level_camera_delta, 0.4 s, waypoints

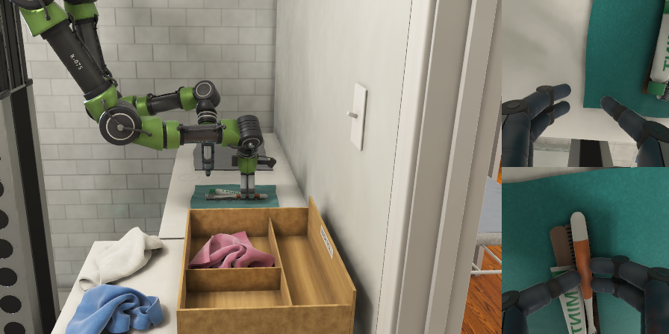R -4 591 1443, 0 100 1, 3 1 -100, 8, tips 0 -13 128, 12 12 130, -12 12 130. L -130 539 1560, 0 100 0, 7 0 -100, 35, tips 0 27 146, 12 -25 147, -12 -25 147. Base. Camera 602, 0 32 95, 100 -1 0

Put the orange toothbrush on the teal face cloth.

R500501500500500500502t500498500i500502500m500502500 L500500500500500500501t500500500i500501500m500500500 B500500500
